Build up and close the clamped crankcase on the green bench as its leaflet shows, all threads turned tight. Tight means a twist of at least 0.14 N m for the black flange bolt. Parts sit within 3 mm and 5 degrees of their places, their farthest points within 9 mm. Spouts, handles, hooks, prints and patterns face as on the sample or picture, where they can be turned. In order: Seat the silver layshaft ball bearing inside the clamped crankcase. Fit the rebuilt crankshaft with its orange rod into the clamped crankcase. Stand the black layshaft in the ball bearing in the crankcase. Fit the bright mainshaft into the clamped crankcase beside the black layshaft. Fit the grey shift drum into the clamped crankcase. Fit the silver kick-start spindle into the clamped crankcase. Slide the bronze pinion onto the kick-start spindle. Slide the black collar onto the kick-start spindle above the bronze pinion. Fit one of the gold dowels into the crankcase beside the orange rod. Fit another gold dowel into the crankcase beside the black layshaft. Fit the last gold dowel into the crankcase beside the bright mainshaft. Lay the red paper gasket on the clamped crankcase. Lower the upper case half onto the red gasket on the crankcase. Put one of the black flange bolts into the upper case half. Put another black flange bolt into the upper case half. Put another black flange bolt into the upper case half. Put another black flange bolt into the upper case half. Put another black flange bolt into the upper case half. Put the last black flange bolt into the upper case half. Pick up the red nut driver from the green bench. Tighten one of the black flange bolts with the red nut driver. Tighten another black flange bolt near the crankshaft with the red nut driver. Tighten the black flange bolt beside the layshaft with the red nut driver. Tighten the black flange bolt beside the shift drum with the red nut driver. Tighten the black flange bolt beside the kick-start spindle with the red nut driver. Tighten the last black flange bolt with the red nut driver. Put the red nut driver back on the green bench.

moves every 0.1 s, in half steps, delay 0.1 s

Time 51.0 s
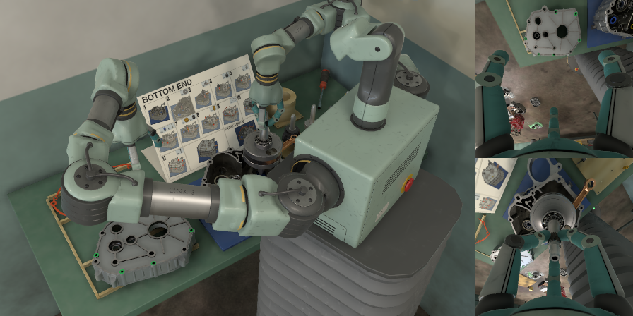C545 R518753541500600500571500429013t500486645i513508646m488507646e572690585 L437723474500600500564500577142t500582647i571459647m429459647e437672403

R501502496e496508499 Le499498508
Re498496499
Re498494499
Re498494499
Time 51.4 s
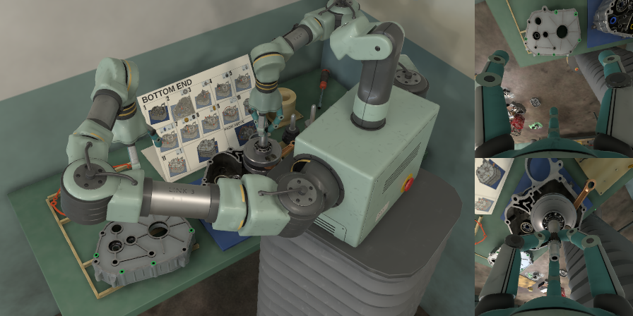C545 R517757541500600500571500429013t500486645i513508646m488507646e572692585 L437723474500600500564500577142t500582647i571459647m429459647e437671403

Re498492499
Re498492499
Re498490499
Re498492499
